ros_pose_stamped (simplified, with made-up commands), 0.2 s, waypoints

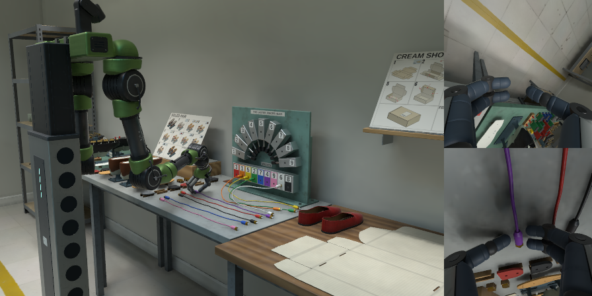R 538 -41 4, -14 30 -95, -99 0 14, 22, tips 0 -19 128, 12 20 130, -12 20 131. L 142 703 141, -13 45 -88, -45 76 46, 23, tips 0 20 130, 12 -19 130, -12 -19 130. Base. Camera -634 -1623 564, 64 75 -17, 76 -65 -1
right_pose: {position: {x: 0.5378, y: -0.0411, z: 0.0037}, orientation: {x: -0.691, y: 0.703, z: 0.156, w: 0.057}}
right_gripper: {position: 0.0219}
right_thumb: {thumb_x: 0.0000, thumb_y: -0.0194, thumb_z: 0.1282}
right_index: {index_x: 0.0115, index_y: 0.0196, index_z: 0.1304}
right_middle: {middle_x: -0.0115, middle_y: 0.0195, middle_z: 0.1305}
left_pose: {position: {x: 0.1419, y: 0.7031, z: 0.1406}, orientation: {x: 0.243, y: -0.939, z: -0.243, w: 0.008}}
left_gripper: {position: 0.0226}
left_thumb: {thumb_x: 0.0000, thumb_y: 0.0204, thumb_z: 0.1296}
left_index: {index_x: 0.0115, index_y: -0.0193, index_z: 0.1302}
left_middle: {middle_x: -0.0115, middle_y: -0.0193, middle_z: 0.1302}
base: {forward: 0.0000, left: 0.0000, turn_left: 0.000}

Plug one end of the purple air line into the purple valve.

right_pose: {position: {x: 0.5369, y: -0.0417, z: 0.0000}, orientation: {x: -0.691, y: 0.704, z: 0.158, w: 0.054}}
right_gripper: {position: 0.0173}
right_thumb: {thumb_x: 0.0000, thumb_y: -0.0164, thumb_z: 0.1293}
right_index: {index_x: 0.0115, index_y: 0.0146, index_z: 0.1304}
right_middle: {middle_x: -0.0115, middle_y: 0.0145, middle_z: 0.1305}
left_pose: {position: {x: 0.1422, y: 0.7032, z: 0.1405}, orientation: {x: 0.243, y: -0.939, z: -0.243, w: 0.009}}
left_gripper: {position: 0.0230}
left_thumb: {thumb_x: 0.0000, thumb_y: 0.0206, thumb_z: 0.1296}
left_index: {index_x: 0.0115, index_y: -0.0195, index_z: 0.1304}
left_middle: {middle_x: -0.0115, middle_y: -0.0195, middle_z: 0.1304}
